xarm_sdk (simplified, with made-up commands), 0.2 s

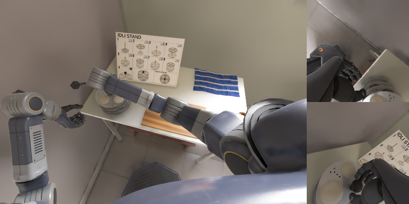R 573 62 155, 0 -1 -100, 100 -9 0, 36, tips 14 22 124, 21 72 125, 4 73 125, -12 73 121, -28 75 109. L 476 207 182, 56 -56 -61, 38 -48 79, 27, tips 15 -26 125, 21 -68 125, 4 -67 125, -12 -68 122, -28 -70 109. Base. Camera 99 -21 710, 50 -17 -85, -32 -95 0
right.set_servo_cartesian([573.3, 62.3, 155.1, -179.9, 0.4, 84.6])
right.set_gripper_position(318)
right.move_thumb(14.5, 21.5, 124.2)
right.move_index(21.2, 72.2, 125.1)
right.move_middle(3.7, 72.8, 125.4)
right.move_ring(-12.1, 72.8, 121.2)
right.move_little(-27.9, 74.9, 109.3)
left.set_servo_cartesian([475.9, 207.1, 181.7, 127.9, -3.1, 42.3])
left.set_gripper_position(236)
left.move_thumb(15.1, -25.9, 124.6)
left.move_index(21.0, -67.7, 125.2)
left.move_middle(4.0, -67.4, 125.5)
left.move_ring(-12.2, -67.8, 122.1)
left.move_little(-27.7, -69.8, 109.2)
base.move(0.0, 0.0, 0.0)

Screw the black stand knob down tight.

right.set_servo_cartesian([571.5, 60.7, 154.4, -179.8, 0.4, 111.6])
right.set_gripper_position(319)
right.move_thumb(14.6, 21.5, 124.2)
right.move_index(21.3, 72.0, 125.1)
right.move_middle(3.7, 73.4, 125.0)
right.move_ring(-12.1, 72.2, 121.2)
right.move_little(-27.9, 75.0, 109.3)
left.set_servo_cartesian([476.2, 207.5, 181.3, 128.0, -3.1, 42.4])
left.set_gripper_position(232)
left.move_thumb(15.2, -26.1, 124.6)
left.move_index(21.2, -67.0, 125.1)
left.move_middle(4.0, -66.7, 125.1)
left.move_ring(-12.3, -66.9, 121.3)
left.move_little(-27.7, -69.4, 109.3)
